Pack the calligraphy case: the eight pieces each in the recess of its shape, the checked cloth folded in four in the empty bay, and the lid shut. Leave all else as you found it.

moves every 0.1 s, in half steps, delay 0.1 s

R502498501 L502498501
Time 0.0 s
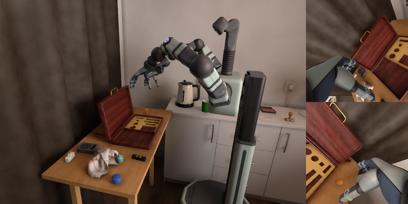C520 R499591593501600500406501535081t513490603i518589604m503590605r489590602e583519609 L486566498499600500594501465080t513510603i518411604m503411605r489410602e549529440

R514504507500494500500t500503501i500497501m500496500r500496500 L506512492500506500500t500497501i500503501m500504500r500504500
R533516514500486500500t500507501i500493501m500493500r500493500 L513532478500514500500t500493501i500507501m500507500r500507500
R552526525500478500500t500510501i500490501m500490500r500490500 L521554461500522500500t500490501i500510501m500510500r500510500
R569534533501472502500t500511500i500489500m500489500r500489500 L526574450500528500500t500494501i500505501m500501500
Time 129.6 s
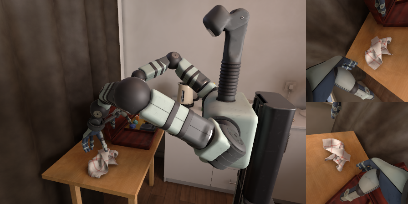C520 R461613475527596500404526502078t513495604i518584606m503587605r490587602e528533505 L444612421522597488583475450078t512505604i517416606m504413605r490413602e489535360

R477514483505482495500t500512500i500491499m500489500r500489500 L498516507507536502500t500489500i500509499m500511500r500511500
R477514483503484495500t500512500i500491500m500489500r500489500 L498516507507536504500t500494500i500509500m500511500r500511500
R479514483503484495500t500507500i500490500m500488500r500489500 L498516507509534504500t500494500m500511500r500505500
R479516485505482495500t500506500i500494500m500493500r500495500 L498516509509534502500t500496500i500506500m500505500r500505500
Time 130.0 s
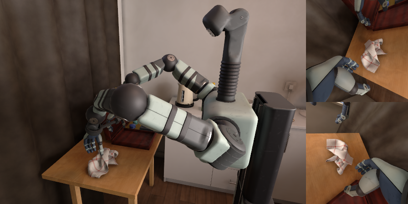C520 R456617472530595507405531491051t512509604i518573605m503573605r490574602e523535499 L442616422517598488568480430053t512492604i517427605m504426605r490426602e488538357

R479514485505482497500i500495500m500495500r500495500 L498518509507536502500t500499500i500501500r500504500
R479514483503484497500t500501500i500499500m500501500r500496500 L498518509507536504500t500494500i500503500
R477514483503484495500t500505499i500496500m500499500 L498516509509534504500t500499500i500501500m500501500r500501500
R479516483505484495500t500501500i500498500m500498500r500498500 L500518506509536502500t500496500i500503500r500501500
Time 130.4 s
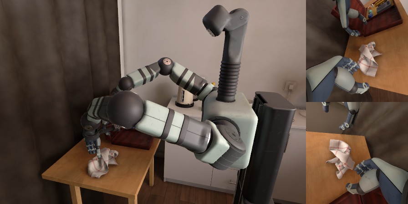C520 R451620468532594514408535480039t513514604i518566605m503566605r490566602e517539492 L441620424512599489547485413045t512489604i517432605m504431605r490432602e486542356

R479514483505484495500t500504500i500497500m500498500 L498518507507536502500t501490499i500507500m500505500
R479514485505482495500t500498500i500499500m500499500 L498516509507536502500t500501500i501500500m500502500
R477514485503482495500m500499500 L498516509507534504500
R479516485503484495500t500498500i500501500 L500518508507534504500i500496500
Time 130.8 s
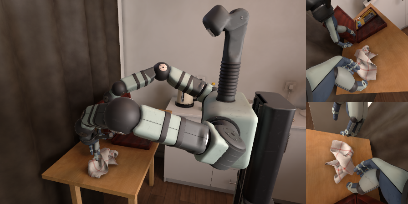C520 R445623465534591521413540470034t513517604i518563605m503565605r490565602e512544483 L440624426508599492522491403034t513482604i517437605m504434605r490433602e484546357

R479516485505484495500 L500518508507536502500
R479516485505484495500 L498518507507536502500
R479516485503484495500 L498518507507534502500
R481516484503484497500 L498516509509534502500
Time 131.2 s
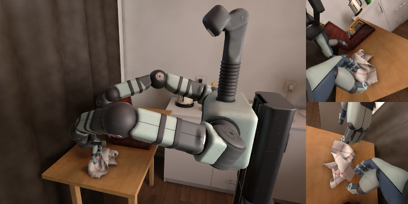C520 R440627462536589528420545461036t512515604i518564605m503564605r490565602e508551472 L439629428504600496495496400042t512488604i517433605m504434605r490433602e482551361

R482514486505484497500 L498516509507534502500
R482512486505484495500 L500516508507532504500
R486510487501486498500 L500512506505526503500
R495506491502490499500 L501508504502518501500
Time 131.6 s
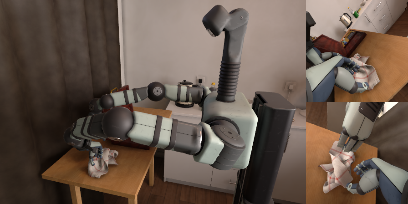C520 R435631459535587535427549452036t512515604i518564605m503564605r490565602e506565462 L438632430501600501470501405042t512488604i517433605m504434605r490433602e480556366

R502500499 L503502503
hold
L502498501500500500500
hold
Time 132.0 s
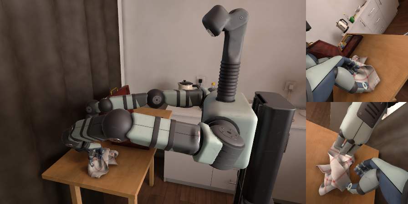C520 R433631458534586538429550450036t512515604i518564605m503564605r490565602e506570460 L438634430501600502462502408042t512488604i517433605m504434605r490433602e479558368

hold
L504498501
hold
R512506499499498498500t500503500i500497500m500497500r500497500
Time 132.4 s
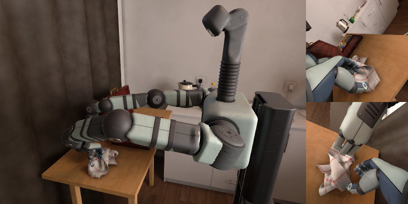C520 R433632458534586537429550450036t512515604i518564605m503564605r490565602e505570460 L438634430501600502462502408042t512488604i517433605m504434605r490433602e479558368

R516522491497492497500t500505500i500496500m500496500r500495500
R520534488495490497500i500496500m500496500e502496508
R518536491498492499500t500502500i500499500m500500501e496496509
R515530496498494501500t501506499i500497500m500499500e499512502
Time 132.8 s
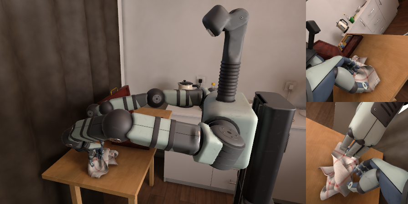C520 R435637455534586537433550445028t513519604i518560605m503560605r490560602e505569460 L438634430501600502462502408042t512488604i517433605m504434605r490433602e479558368

R511530501t500501500i500499500m500499500e497522503
R510522508t500502500i500498500r500497500
R515510510t500498501r500499500
R518500512m500499500
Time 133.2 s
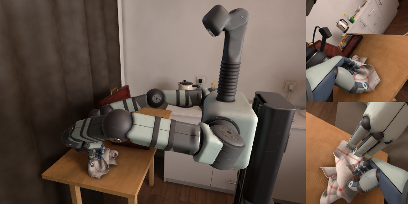C520 R436643456533586538434550444025t513522604i518558605m503559605r490558602e505570462 L438634430501600502462502408042t512488604i517433605m504434605r490433602e479558368

R518498512
R515498508
R510498506i500501500
hold
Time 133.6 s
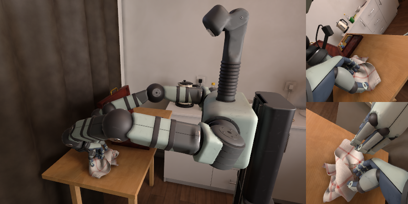C520 R439643457533587538434550443026t513520605i518558605m503559605r490559602e505565465 L438634430501600502462502408042t512488604i517433605m504434605r490433602e479558368

hold
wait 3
R507498502
hold
hold
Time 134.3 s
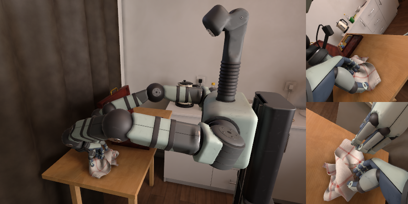C520 R439643457533587538434550443026t513520605i518559605m503559605r490559602e505564465 L438634430501600502462502408042t512488604i517433605m504434605r490433602e479558368

hold
R508500506490504501500t500497500i500503500m500503500r500504500
R511504511480508501500t500498500i500501500m500502500r500502500
R510506514473510501500t500495500i500504500m500505500r500505500
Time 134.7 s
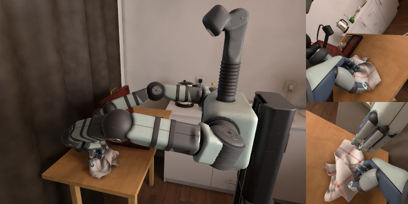C520 R440643458534588533433547442028t513519605i518560605m503560605r490560602e505563467 L438634430501600502462503408042t512488604i517433605m504434605r490433602e479558368

R509506512473508501500i500503500
R508506508477508500500i500503500
R505504505484506500500t500501500i500499500m500499500r500499500
R502502499490502501500t500503500i500499500m500499500
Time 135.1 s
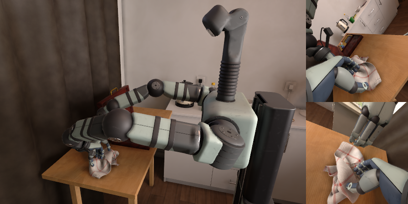C520 R441645459535593514429536439036t513515605i518563605m503564605r490564602e506563479 L438634430501600502462502408042t512488604i517433605m504434605r490433602e479558368

R501502498t500508499i500497500m500498500r500495500
R501502498t501511498i500495500m500498500r500495500
R501502498t501512497i500494499m500497499r500495500
R499500498t501510498i500494499m500496499
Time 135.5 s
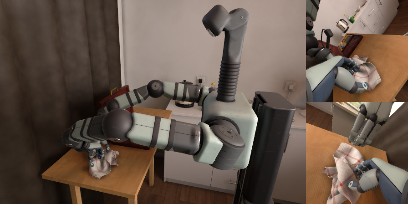C520 R440646459535593511429534439024t513524604i518559605m503561605r490559602e506564481 L438634430501600502462502408042t512488604i517433605m504434605r490433602e479558368

R499500498r500497500
R501500496i500497500m500497500r500497500
R501500498t500503500i500497500
R501500498m500497500r500497500
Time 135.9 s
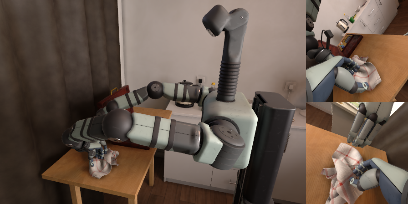C520 R439646458535593511429534439012t514531602i518555604m503558604r490555602e506565479 L438634430501600502462502408042t512488604i517433605m504434605r490433602e479558368

R501500498t500503500i500497500
R499500498t500503499i500497499m500497500r500497500
R499500498t500503499m500497500r500497500
Rt500503499i500497499
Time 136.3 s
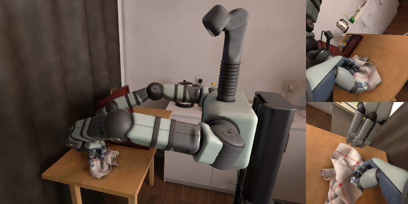C520 R438647457535593511429534439006t514534602i518551604m503555604r490552602e505567478 L438634430501600502462502408042t512488604i517433605m504434605r490433602e479558368

Rm500498500
Rr500499500
Rt500502500m500499500r500499500
Ri500499500m500499500r500498500
Rm500499500
Ri500498500m500499500 Lt500501500m500499500r500499500
Rt500502500m500498500r500499500 L504512501500508500500t500504500i500496500m500495500r500496500
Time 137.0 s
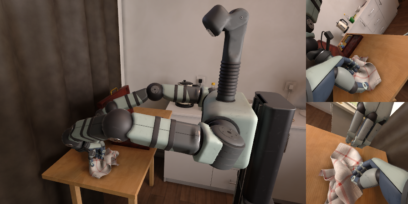C520 R438647457535593511429534439001t514537602i518549604m503551604r490549602e505567477 L438634430501600502462502408042t512488604i517433605m504434605r490433602e479558368

L505528503500516500500t500506500i500494500m500494500r500494500
R504498501t500503499i500497500r500499500 L508542506500520500500
Rm500499500r500498500 L508546506501520502500
Rt500503499m500499500 L507546502501514502500
